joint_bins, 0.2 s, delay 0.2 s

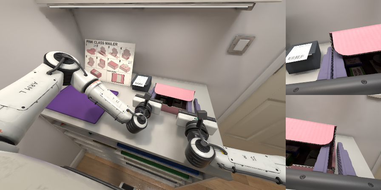R joints 61 34 -94 127 -22 -96 92, 533 -112 108, 99 -5 -16, -5 -100 1, 18. L joints 93 24 -127 120 -7 -90 121, 572 82 104, 99 -7 -15, -8 -100 -1, 2. Torso joints 328. Base. Head 17 43. Camera 149 25 452, 70 22 -68, 30 -95 0

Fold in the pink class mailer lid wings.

136 138 157 136 182 132 118 36 128 128 128 128 128 128 128 0 128 128 128 128 128 128
